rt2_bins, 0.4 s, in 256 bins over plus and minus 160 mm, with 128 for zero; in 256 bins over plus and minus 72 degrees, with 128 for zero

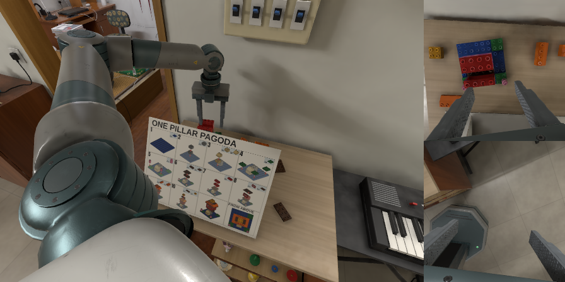R 431 -293 1105, 0 0 -100, 0 -100 0, 128. L 486 571 950, 0 0 -100, 69 -73 0, 73. Base. Head 52 45. Camera 103 66 1477, 43 56 -71, 79 -61 0

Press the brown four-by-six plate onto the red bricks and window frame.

0 128 128 128 128 128 128 0 167 59 120 128 128 136 74 128 128 128 128 128
